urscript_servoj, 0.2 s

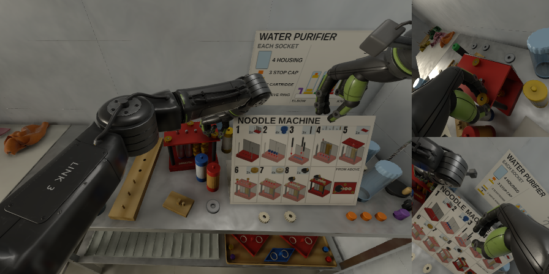R joints 128 67 -95 119 92 -82 43, 424 -258 1177, 0 0 -100, 98 17 0, 12, tips 15 33 124, 24 60 126, 7 61 125, -10 40 66, -22 39 59. L joints 92 -10 -94 53 65 -110 124, 559 -24 989, 0 0 -100, -41 -91 0, 19, tips 16 -30 124, 24 -63 126, 6 -64 125, -10 -40 66, -21 -39 59. Torso joints 427. Base. Head 1 43. Camera 106 -2 1401, 73 2 -69, 2 -100 0
servoj([2.2405, 1.1759, -1.6611, 2.0776, 1.6112, -1.4294, 0.7537]) # right
rq_move(222) # right
set_thumb([0.015, 0.033, 0.124]) # right
set_index([0.024, 0.060, 0.126]) # right
set_middle([0.007, 0.061, 0.125]) # right
set_ring([-0.010, 0.040, 0.066]) # right
set_little([-0.022, 0.039, 0.059]) # right
servoj([1.6122, -0.1821, -1.6458, 0.9168, 1.1320, -1.9146, 2.1620]) # left
rq_move(203) # left
set_thumb([0.016, -0.030, 0.124]) # left
set_index([0.024, -0.063, 0.126]) # left
set_middle([0.006, -0.064, 0.125]) # left
set_ring([-0.010, -0.040, 0.066]) # left
set_little([-0.021, -0.039, 0.059]) # left
set_torso([0.427])
set_base([0.000, 0.000, 0.0000])
set_head([0.0194, 0.7547])

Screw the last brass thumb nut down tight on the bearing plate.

servoj([2.2360, 1.1796, -1.6641, 2.0845, 1.6052, -1.4242, 0.7567]) # right
rq_move(221) # right
set_middle([0.007, 0.060, 0.126]) # right
set_little([-0.021, 0.039, 0.060]) # right
servoj([1.6426, -0.0236, -1.6830, 1.2244, 1.0823, -1.7351, 1.9604]) # left
rq_move(245) # left
set_thumb([0.016, -0.038, 0.122]) # left
set_index([0.023, -0.058, 0.124]) # left
set_middle([0.006, -0.060, 0.124]) # left
set_ring([-0.010, -0.040, 0.063]) # left
set_little([-0.021, -0.039, 0.057]) # left
set_torso([0.430])
